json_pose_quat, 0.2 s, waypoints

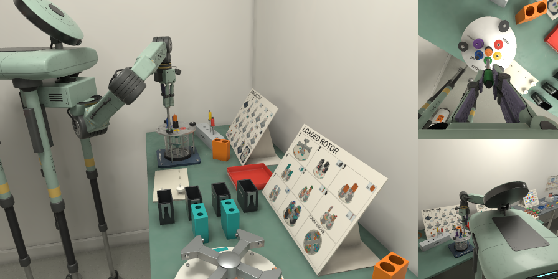R 508 180 283, 1 0 -100, 80 -59 0, 16. Base. Camera 909 -1120 624, -15 92 -36, 99 15 -3
{"arm": {"position": [0.508, 0.180, 0.283], "rotation": [0.001, 0.893, 0.451, 0.003], "gripper": 0.016}, "base": [0.000, 0.000, 0.000]}

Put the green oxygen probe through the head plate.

{"arm": {"position": [0.508, 0.179, 0.275], "rotation": [0.001, 0.893, 0.450, 0.003], "gripper": 0.009}}
